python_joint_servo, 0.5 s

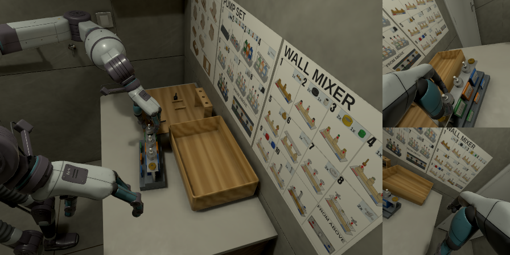R joints 61 60 -17 125 60 -99 38, 612 -354 1211, 1 0 -100, 100 0 1, 119, tips 21 -14 152, 30 130 154, 6 130 154. L joints 100 48 -87 113 61 -59 41, 693 78 1041, -2 -1 -100, -86 51 1, 16, tips 21 -33 153, 23 -84 155, 9 -54 80. Torso joints 514. Camera 765 -637 1711, 10 72 -69, 99 -11 2
right.servo_j([1.071, 1.054, -0.289, 2.176, 1.055, -1.728, 0.667])
right.gripper.move(0.119)
right.move_thumb(0.021, -0.014, 0.152)
right.move_index(0.030, 0.130, 0.154)
right.move_middle(0.006, 0.130, 0.154)
left.servo_j([1.739, 0.836, -1.521, 1.970, 1.070, -1.032, 0.714])
left.gripper.move(0.016)
left.move_thumb(0.021, -0.033, 0.153)
left.move_index(0.023, -0.084, 0.155)
left.move_middle(0.009, -0.054, 0.080)
torso.move(0.514)

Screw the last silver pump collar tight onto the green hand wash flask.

right.servo_j([1.073, 1.054, -0.290, 2.175, 1.055, -1.729, 0.667])
right.move_middle(0.006, 0.130, 0.155)
left.servo_j([1.637, 0.621, -1.409, 1.973, 0.760, -1.801, 1.727])
left.gripper.move(0.012)
left.move_thumb(0.021, -0.036, 0.153)
left.move_index(0.022, -0.085, 0.155)
left.move_middle(0.008, -0.054, 0.093)
